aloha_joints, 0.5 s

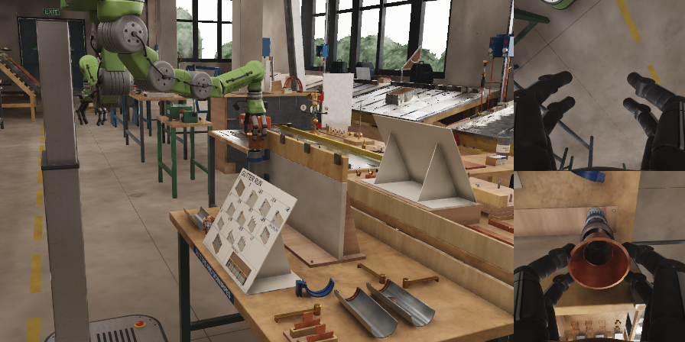R joints -25 41 26 37 137 125 71, 623 64 337, 5 4 -100, -1 100 4, 52, tips 19 -34 146, 18 33 146, -18 33 146, -18 -33 146. L joints 97 -18 75 62 104 165 -28, 31 589 345, 0 0 -100, -82 57 0, 66, tips 19 41 146, 18 -41 146, -18 -40 147, -18 41 147. Torso joints 822. Base. Camera -122 -1786 647, 37 90 -22, 93 -37 2
[1.698, -0.319, 1.305, 1.079, 1.824, 2.880, -0.481, 0.52, 0.019, 0.041, 0.146, 0.018, -0.041, 0.146, -0.018, -0.040, 0.147, -0.018, 0.041, 0.147, -0.440, 0.718, 0.452, 0.649, 2.394, 2.185, 1.241, 0.41, 0.019, -0.034, 0.146, 0.018, 0.033, 0.146, -0.018, 0.033, 0.146, -0.018, -0.033, 0.146, 0.822, 0.000, 0.000, 0.000]

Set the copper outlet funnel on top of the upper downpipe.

[1.697, -0.319, 1.304, 1.079, 1.824, 2.880, -0.481, 0.52, 0.019, 0.041, 0.146, 0.018, -0.041, 0.146, -0.018, -0.040, 0.147, -0.018, 0.041, 0.147, -0.442, 0.707, 0.450, 0.659, 2.396, 2.174, 1.249, 0.44, 0.019, -0.035, 0.146, 0.018, 0.034, 0.146, -0.018, 0.035, 0.146, -0.018, -0.034, 0.146, 0.822, 0.000, 0.000, 0.000]
